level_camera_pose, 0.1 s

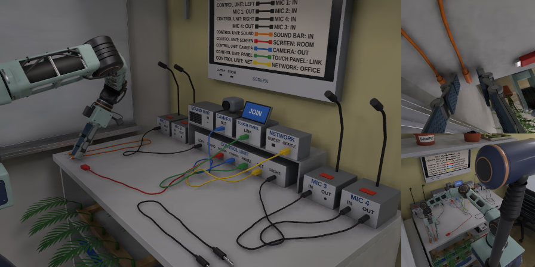R -445 464 1189, -48 82 -32, 55 -1 -84, 36. Base. Camera 1309, 0 32 95, 100 0 0
R389616547452582468555499416036 B500500500

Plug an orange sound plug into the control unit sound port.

R389617547452582468555499416000
